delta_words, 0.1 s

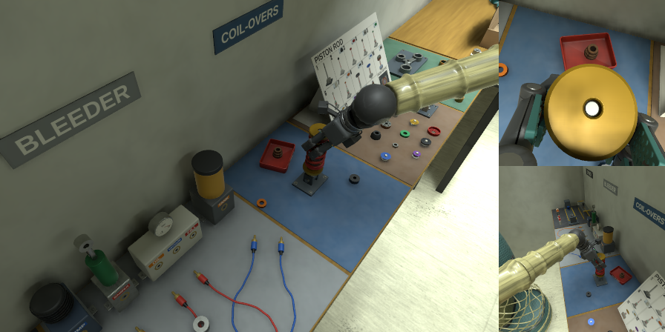R 182 655 671, -36 86 36, 71 0 70, 53. Camera 818, -1 74 67, 100 1 0

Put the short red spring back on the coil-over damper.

R down 8 near 1 tipaway 0 close 9
